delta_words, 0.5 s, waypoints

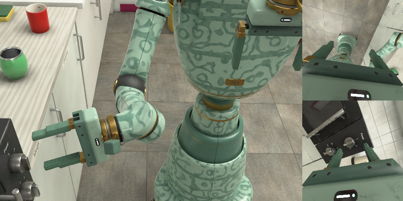R -203 554 451, -95 12 -29, -18 -96 21, 66. L 233 397 548, 0 100 0, -100 0 0, 110. Camera 722, 1 67 74, 100 -2 0

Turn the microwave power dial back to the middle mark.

R left 38 down 11 near 23 cw 17 tipleft 8 L right 0
